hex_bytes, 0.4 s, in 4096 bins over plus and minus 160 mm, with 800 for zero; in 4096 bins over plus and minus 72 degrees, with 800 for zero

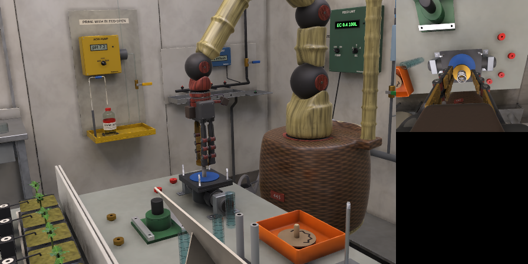R -1 358 1203, 0 100 1, -44 0 90, 47. Camera 513, -1 23 97, 100 5 0

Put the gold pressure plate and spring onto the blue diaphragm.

80881288F800800800B2E
